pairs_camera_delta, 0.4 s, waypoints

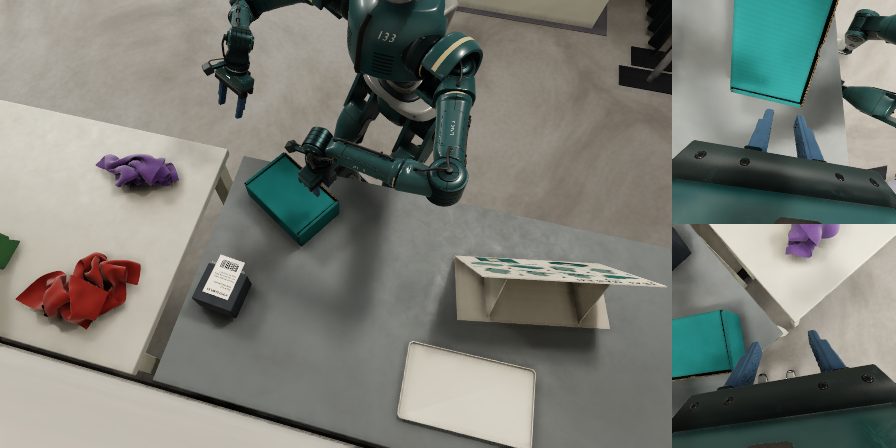R -311 -345 1353, -28 66 69, -72 -62 30, 65. L -39 -100 1247, 1 41 91, 71 -65 29, 30. Base. Camera 1289, -1 -42 -91

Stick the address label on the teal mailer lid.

R: position x=+0 y=+0 z=+0 rotation rx=-0.1 ry=-0.1 rz=+0.0 | L: position x=+0 y=+0 z=+0 | base forward=+10 left=-37 turn_left=+3.5
